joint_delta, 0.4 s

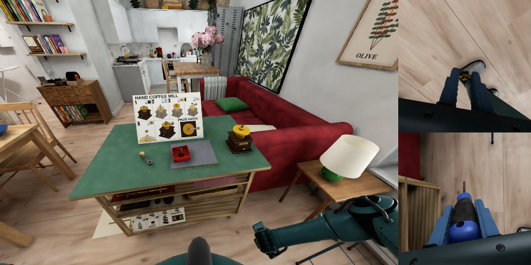R joints 54 38 -126 90 -158 62 -11, 342 -307 642, 30 -36 -88, -92 -36 -16, 32. L joints 24 39 -132 58 -20 -12 10, 85 369 487, -3 -4 -100, 76 -65 0, 18. Torso joints 449. Base. Head 0 35. Camera 117 0 1394, 82 0 -57, 0 -100 0

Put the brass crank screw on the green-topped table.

R496496500492500497501468 L490496510487497506498482 T520
